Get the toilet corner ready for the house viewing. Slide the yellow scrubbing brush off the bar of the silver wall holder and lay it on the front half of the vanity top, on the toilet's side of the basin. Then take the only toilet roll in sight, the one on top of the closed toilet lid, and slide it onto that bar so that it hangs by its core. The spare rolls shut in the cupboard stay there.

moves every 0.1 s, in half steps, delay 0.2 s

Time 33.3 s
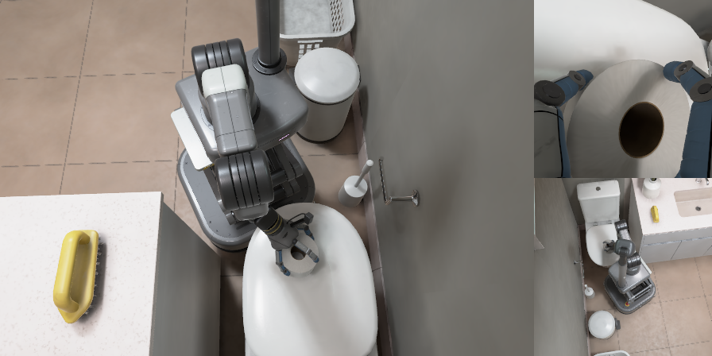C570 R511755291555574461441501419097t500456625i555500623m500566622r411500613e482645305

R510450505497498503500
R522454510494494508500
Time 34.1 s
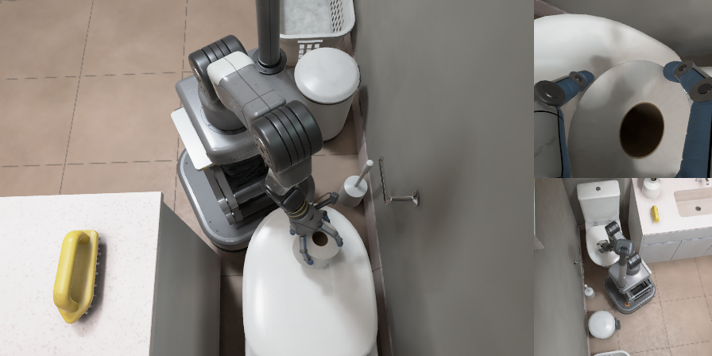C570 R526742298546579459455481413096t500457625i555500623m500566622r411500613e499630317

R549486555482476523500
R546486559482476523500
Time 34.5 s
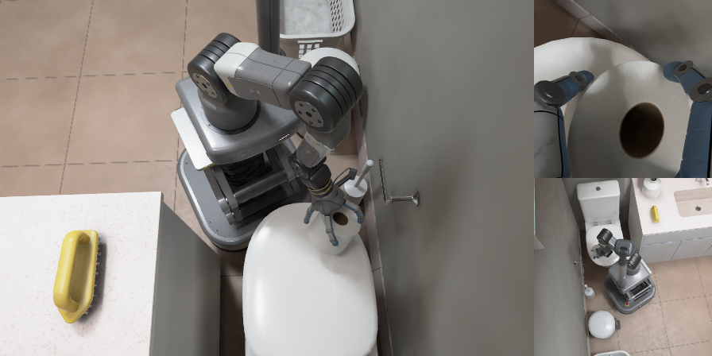C570 R538740310540580456476463410096t500457625i555500623m500566622r411500613e515626333

R541484562483472518500
R541482567483472518500
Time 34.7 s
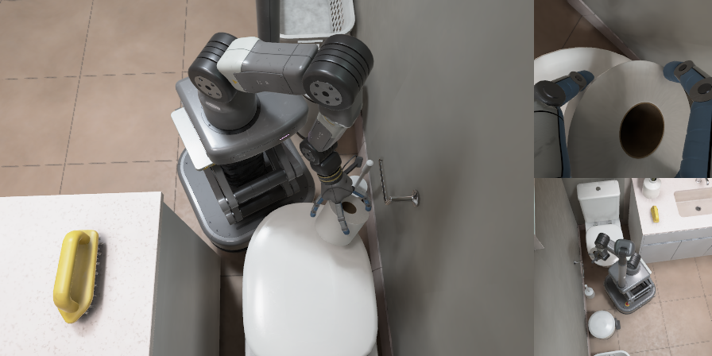C570 R543738317538580454487455412096t500457625i555500623m500566622r411500613e520624342

R537480570485474518500
R534480573485472518500
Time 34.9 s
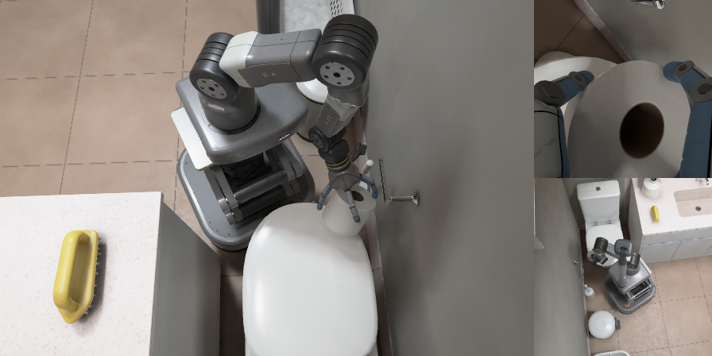C570 R548737324537580453500449414096t500457625i555500623m500566622r411500613e523623351

R530480579483472518500
R523480585483472518500
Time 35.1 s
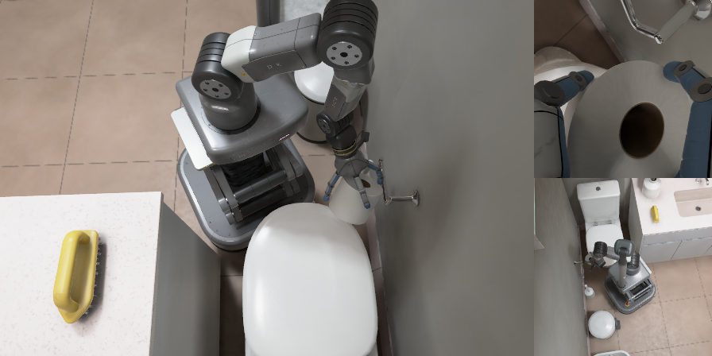C570 R552735332537580452512445418096t500457625i555500623m500566622r411500613e524622359

R515480592483472518500
R511482593482472516500
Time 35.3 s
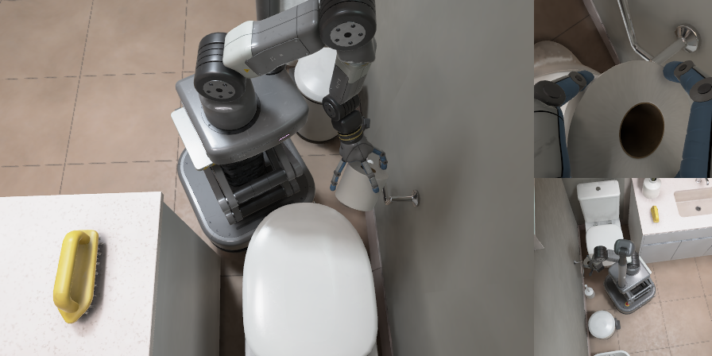C570 R555733339537579451522441422096t500457625i555500623m500566622r411500613e525621368

R511490591482474516500
R512498589481474519500
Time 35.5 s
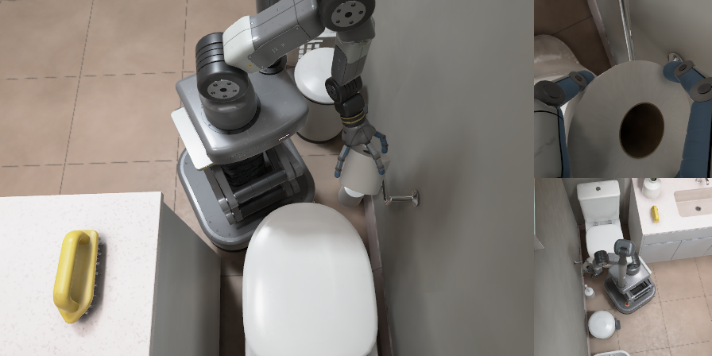C570 R557732349536578450534439429096t500457625i555500623m500566622r411500613e524619377

R518508587481474519500
R522518581480474517500
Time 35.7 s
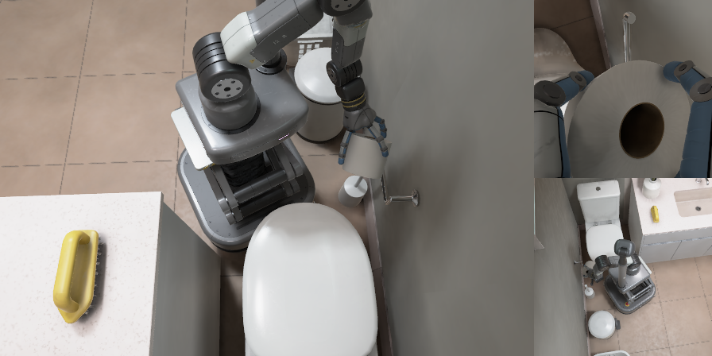C570 R559731362537577448547436439096t500456625i555500623m500566622r411500613e522620386

R528530575480476517500
R534540573478476518500
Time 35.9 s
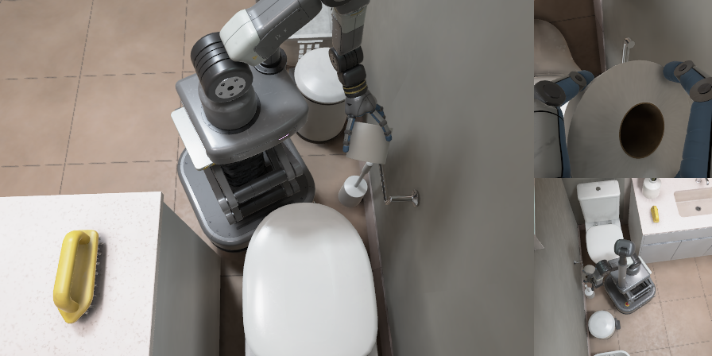C570 R561732372537575446557435449096t500456625i555500623m500566622r411500613e522622394

R533552563478476518500
R531562551478476518500
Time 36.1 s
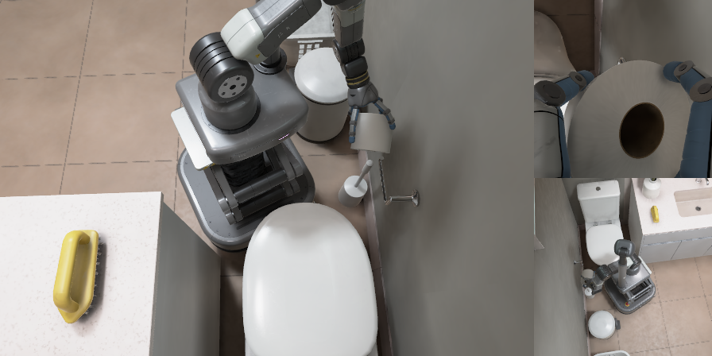C570 R564735378537574444564436457096t500456625i555500623m500566622r411500613e522628400

R530568528480478517500
R525568505483482514500
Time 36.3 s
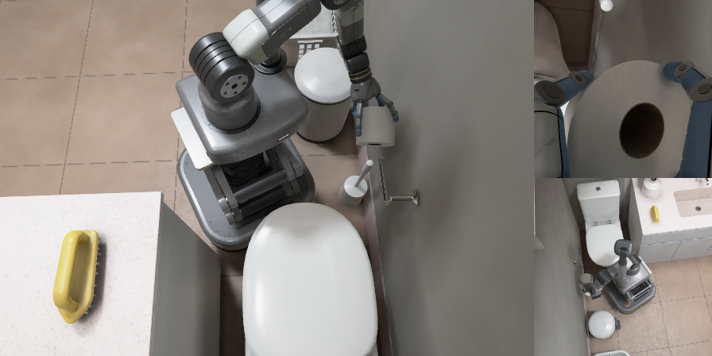C570 R568741385537571441571437469096t500456625i555500623m500566622r411500613e523637406

R518554484490488508500
R508532474497494503500
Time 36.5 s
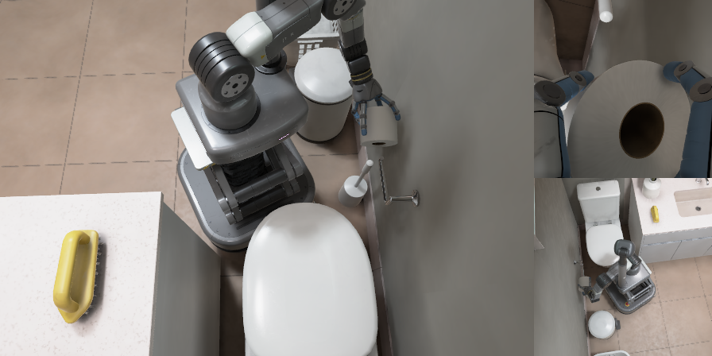C570 R571748389538569438577440480096t500456625i555500623m500566622r411500613e524647409

R503514482
R500502494
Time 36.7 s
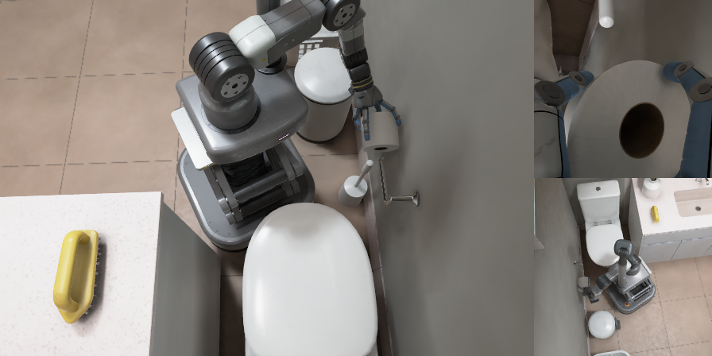C570 R574756386538567437580442487096t500456625i555500623m500566622r411500613e526654408

hold
hold
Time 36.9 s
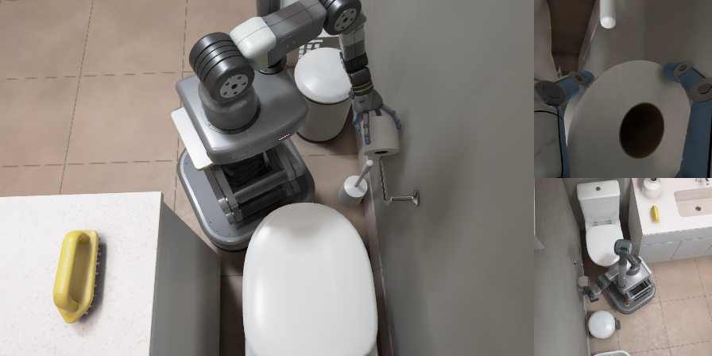C570 R574757385538568437581442487096t500456625i555500623m500566622r411500613e527656407

R499496498497500499500
R498498494495502497500
R498502492495504497500
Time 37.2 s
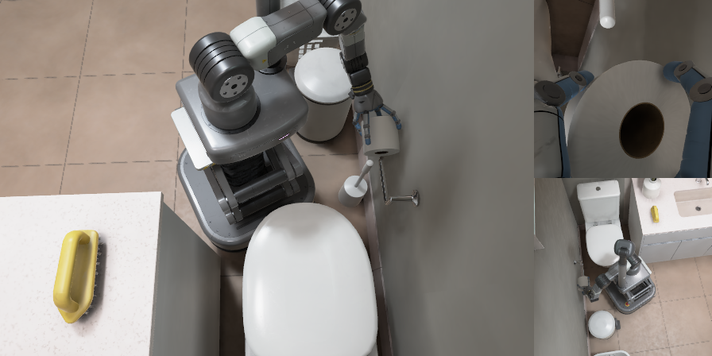C570 R574757385538568437581442487096t500456625i555500623m500566622r411500613e527656407

R499502492495504497500
R499500490494504496500
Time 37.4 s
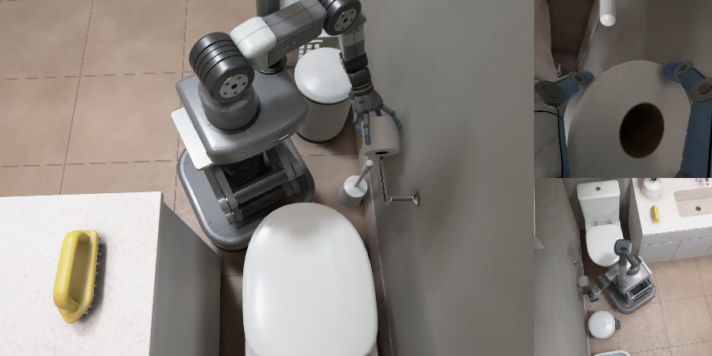C570 R574757384538566436580442488096t500456625i555500623m500566622r411500613e527657407

R498500488494502496500
R501500489495500497500
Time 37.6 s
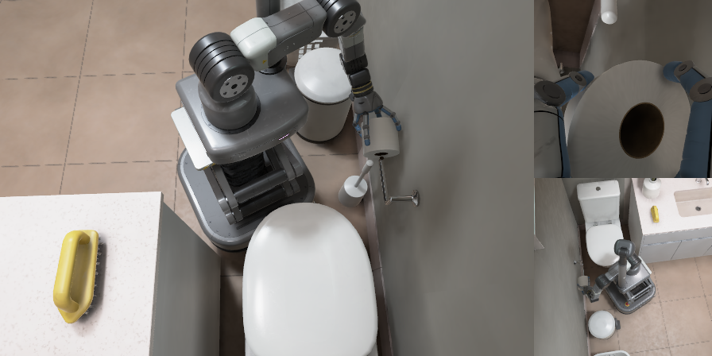C570 R574757383538565434580441488096t500456625i555500623m500566622r411500613e527658407

R501502489495500497500
R499502490
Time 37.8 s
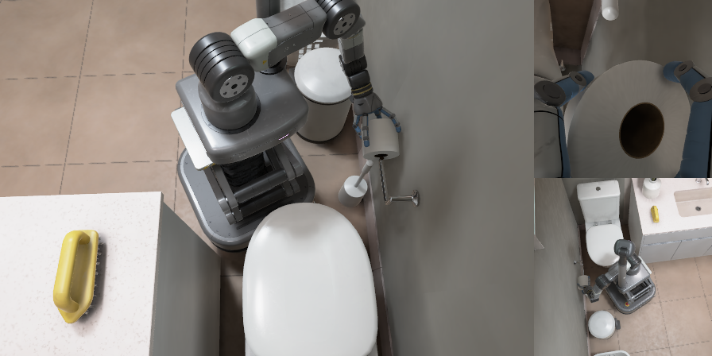C570 R574758382538563432578439488096t500456625i555500623m500566622r411500613e527660407

R498500488497500497500
R498500488495500497500
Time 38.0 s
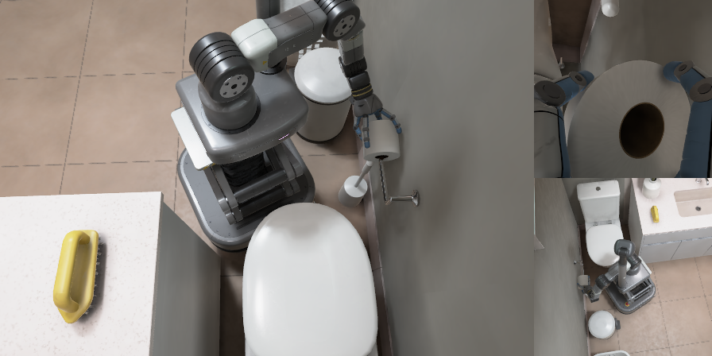C570 R574758381539561431578438489096t500456625i555500623m500566622r411500613e527661407

R499500490495500497500
R499500490497500497500
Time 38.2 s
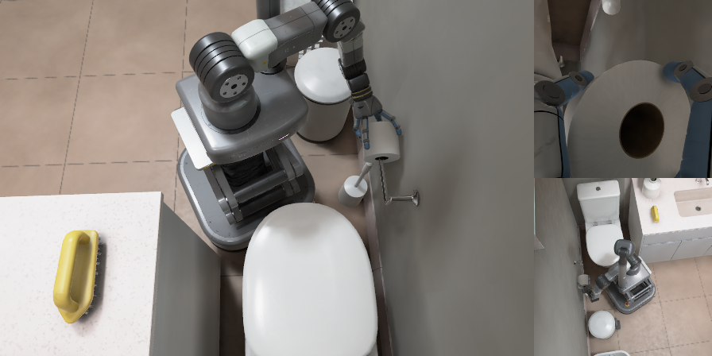C570 R574758380539561431578438489096t500456625i555500623m500566622r411500613e527661406

hold
hold
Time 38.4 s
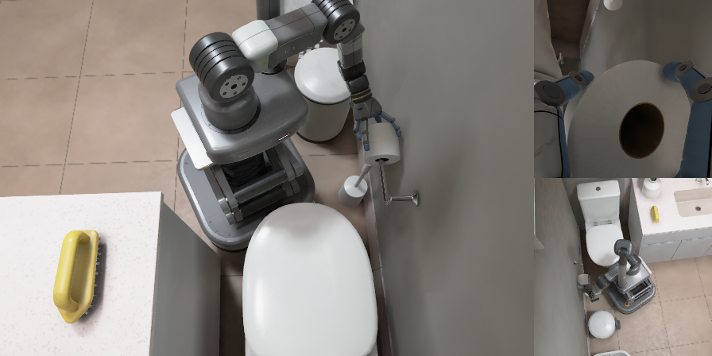C570 R574759379539559429577437491096t500456625i555500623m500566622r411500613e527663406

hold
R500502481492500496500
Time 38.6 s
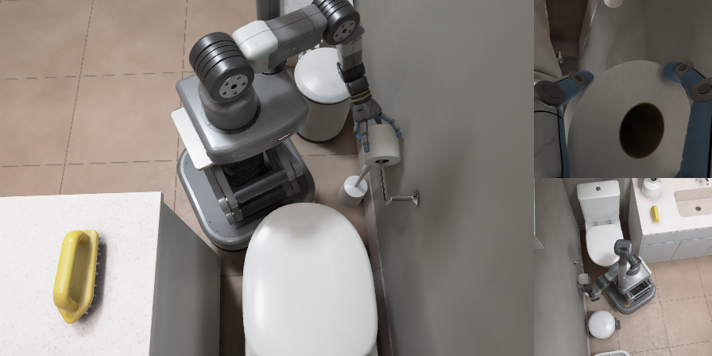C570 R574759378540558429576436491096t500456625i555500623m500566622r411500613e527663406

R502508461485500492500
R501510451484500488500
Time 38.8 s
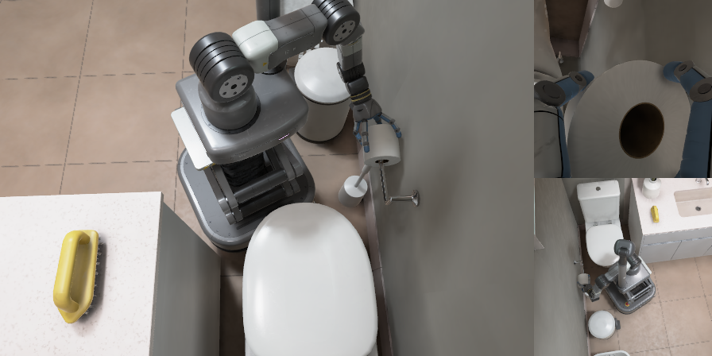C570 R574759378540558429576436491096t500456625i555500623m500566622r411500613e527663406

R500508448487500487500
R500504448492500490500
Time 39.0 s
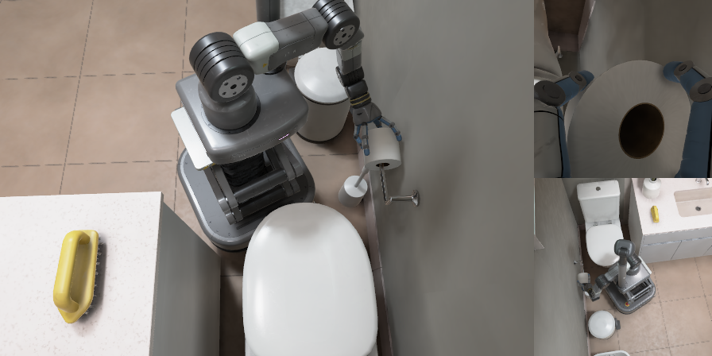C570 R574760375541554427575434493096t500456625i555500623m500566622r411500613e528666405

R501500445497500490500
R501498445499500490500
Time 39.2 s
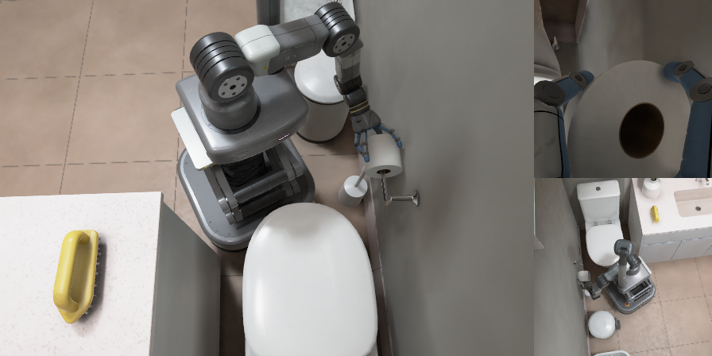C570 R574761369543548424572431497096t500456625i555500623m500566622r411500613e528670402

R501500445501500489500
R500508454499500492500
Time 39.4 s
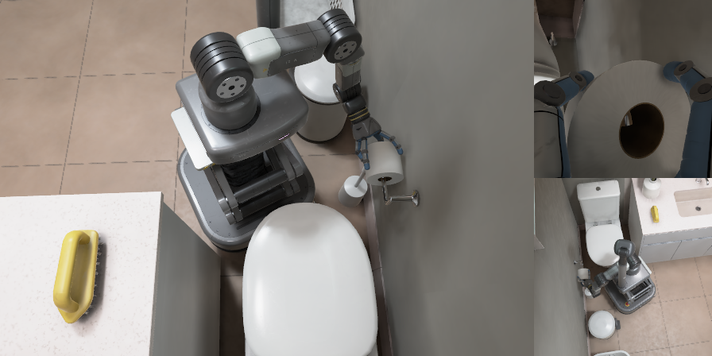C570 R575761362545545423569428499096t500456625i555500623m500566622r411500613e530671399

R498514467500500494500
R498518482
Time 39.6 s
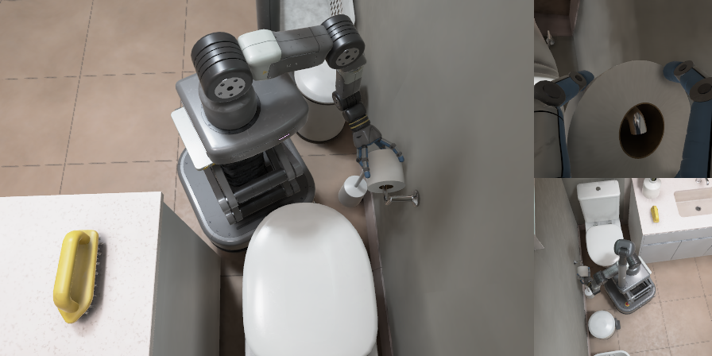C570 R575762356547543423566425498096t500456625i555500623m500566622r411500613e532671395

R499520492
R499512498
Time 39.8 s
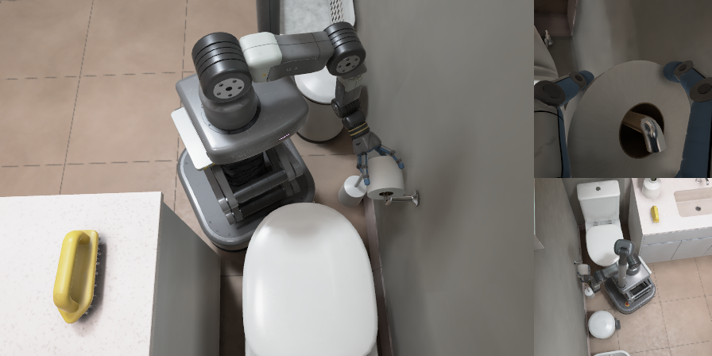C570 R575764352548542423564424498096t500456625i555500623m500566622r411500613e532673392

hold
hold
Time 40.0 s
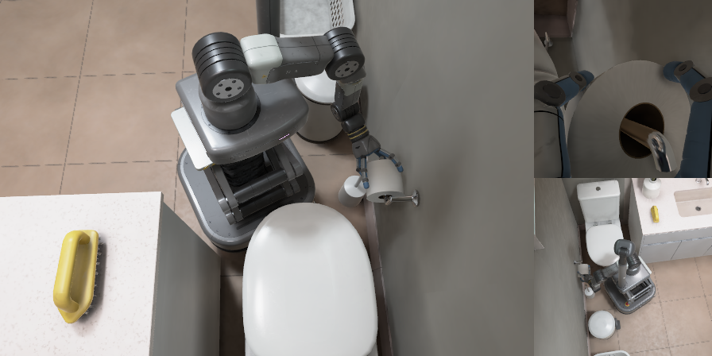C570 R575766351548542423564423498096t500456625i555500623m500566622r411500613e532676391

hold
Rt500509499i506500500m500487503r499500499
Rt500494502i516500498m500495503r496500498
Rt500480501i528500494m500502502r494500496
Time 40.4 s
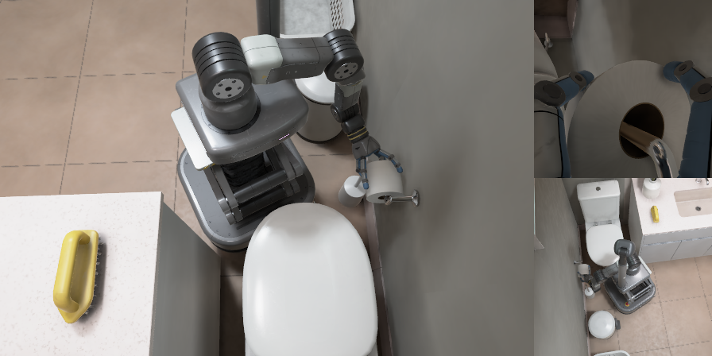C570 R575767351548542423564423498096t500456625i555500623m500566622r411500613e532676391

Rt500477498i535500486m500507500r495500496
Rt500479496i525500488
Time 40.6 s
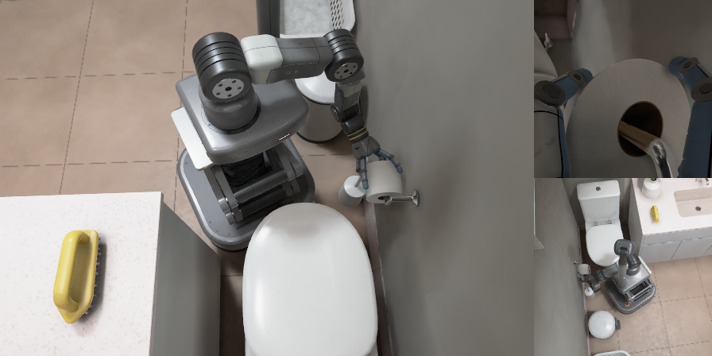C570 R575767351548542423564423498100t500452626i564500623m500565624r408500612e532676391

Ri515500490r498500498
Rr498500498
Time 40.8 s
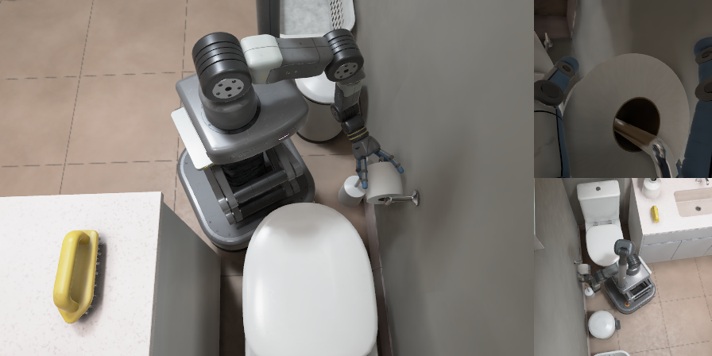C570 R575766351548542423564423498120t500436626i587500616m500570624r406500610e532676391

Rr498500498
R499498503r498500498
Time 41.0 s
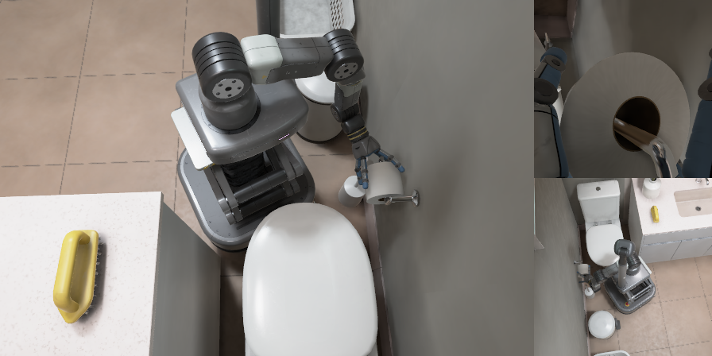C570 R575766351548542423564423498126t500428623i594500610m500572623r407500611e532676391

R500494519r498500498
R502488537r498500498
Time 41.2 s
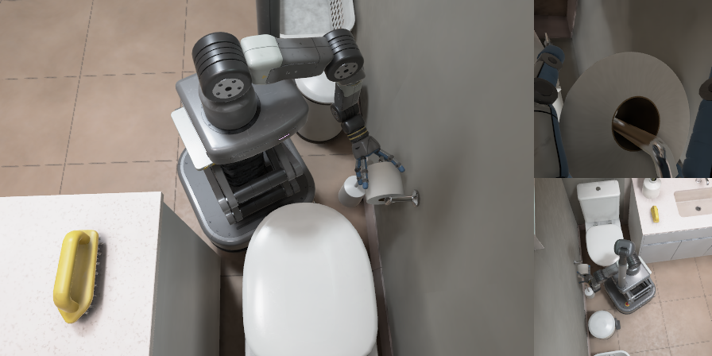C570 R575767351548542423564423498126t500427623i596500609m500573623r407500612e532676391

R495480550
R487476557504500501500r498500498
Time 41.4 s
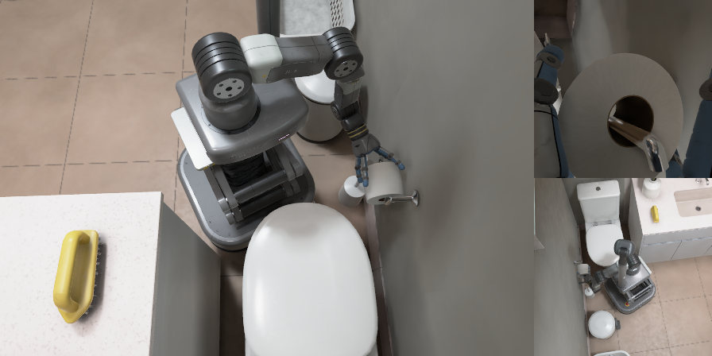C570 R575766354548542423564423498126t500427623i596500609m500573623r408500612e531676392

R476462556511500501500r498500498
R467448553515500499500
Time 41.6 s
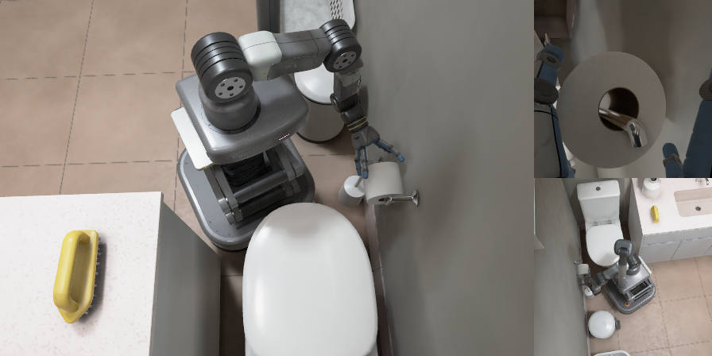C570 R575764358548542423564423498126t500427623i596500609m500573623r408500613e530675396

R464442545515500499500
R467444540515500499500
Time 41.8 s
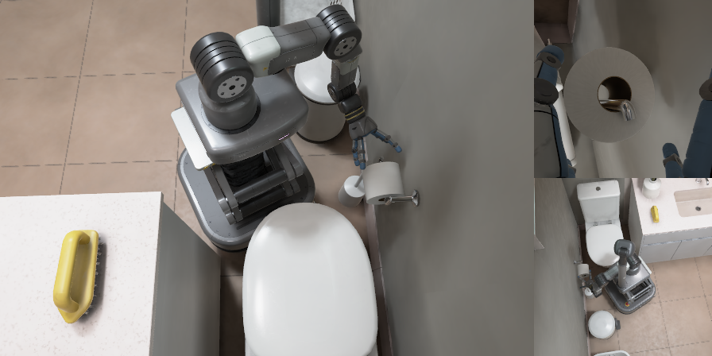C570 R573761364548545424564424496126t500427623i596500609m500573623r409500613e529669401

R472456530513502500500r496500497
R480466521509502501500
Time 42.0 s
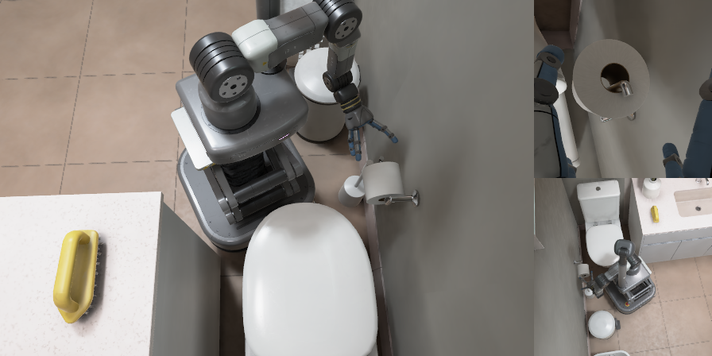C570 R568754371548550428564424490126t500427623i596500609m500573623r410500614e528660405

R489480512504500501500
Rr497500497
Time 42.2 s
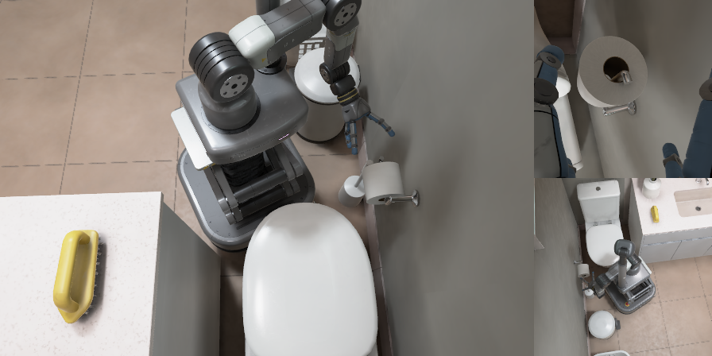C570 R565749374548553430564425487126t500427623i596500609m500573623r409500613e526653407

Rr497500497
Rr497500497
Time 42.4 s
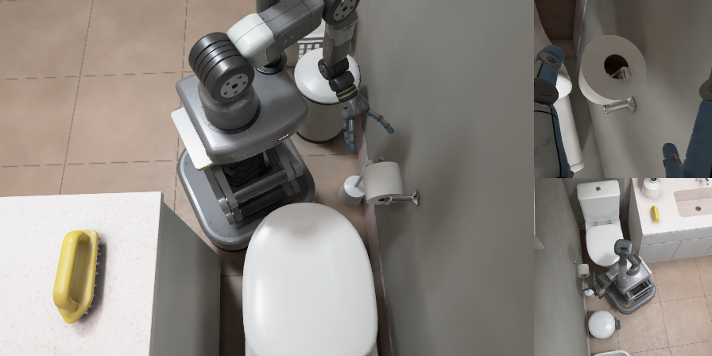C570 R564748375548554431565425486126t500427623i596500609m500573623r407500611e525650408

Rr498500498
hold
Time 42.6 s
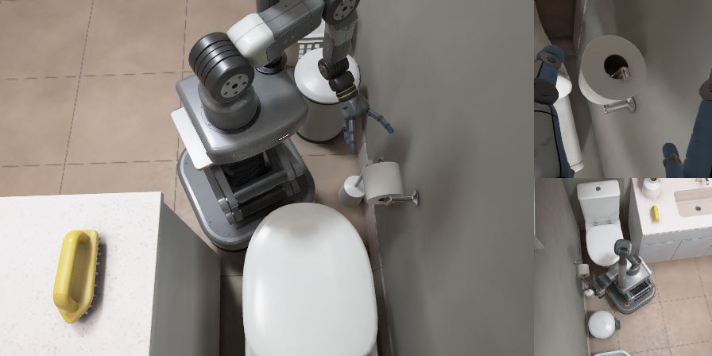C570 R564748375548554431565425486126t500427623i596500609m500573623r407500611e525650408

hold
Rr498500498
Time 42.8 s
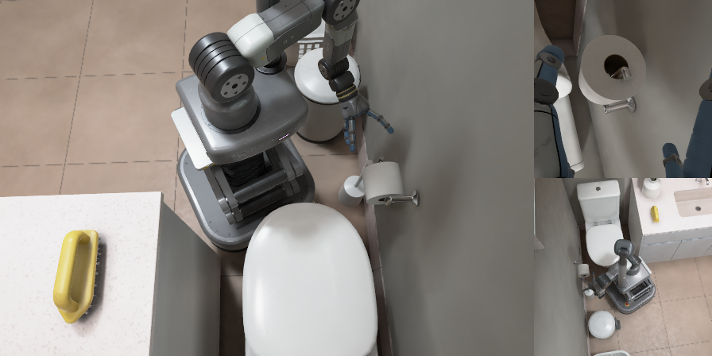C570 R564748375548554431565425486126t500427623i596500609m500573623r407500612e525650408

Rr496500496
hold
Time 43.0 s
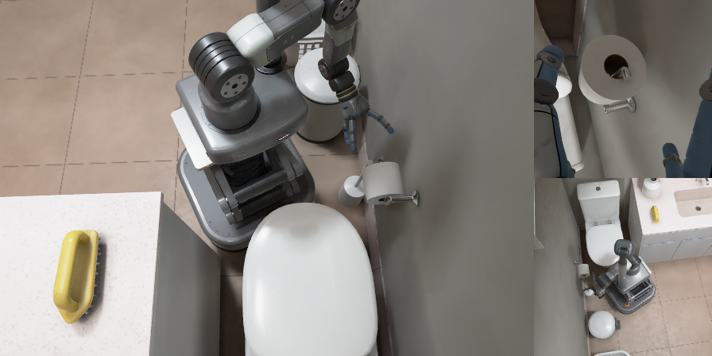C570 R564748375548554431565425486126t500427623i596500609m500573623r408500612e525650408

hold
hold
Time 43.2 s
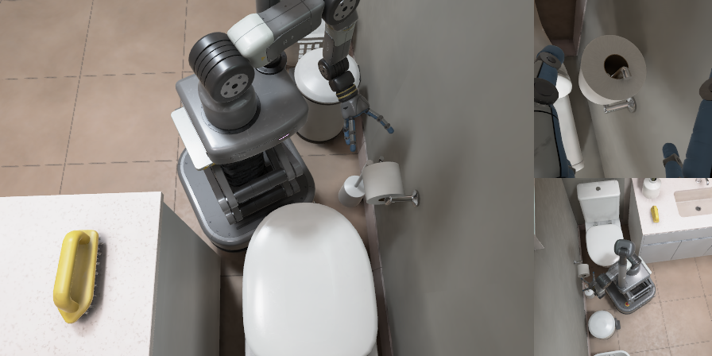C570 R564748375548554431565425486126t500427623i596500609m500573623r408500613e525650408

done
